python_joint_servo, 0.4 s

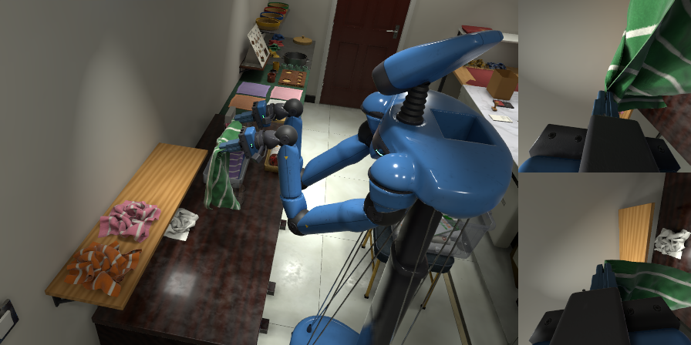R joints 5 37 138 6 -105 85, 606 -246 530, 94 1 -34, -34 -8 -94, 2. L joints -36 42 124 -34 -98 -81, 607 -12 535, 94 0 -35, -35 0 -94, 3. Torso joints 790. Base. Camera 346 1120 1247, 9 -82 -57, -98 -17 7
right.servo_j([0.093, 0.641, 2.416, 0.101, -1.826, 1.480])
right.gripper.move(0.002)
left.servo_j([-0.624, 0.727, 2.163, -0.591, -1.718, -1.420])
left.gripper.move(0.003)
torso.move(0.790)
base.move(0.000, 0.000, 0.000)

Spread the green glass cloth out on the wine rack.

right.servo_j([0.096, 0.639, 2.411, 0.104, -1.820, 1.481])
right.gripper.move(0.005)
left.servo_j([-0.624, 0.727, 2.157, -0.589, -1.712, -1.418])
left.gripper.move(0.000)
base.move(-0.003, 0.002, 0.001)
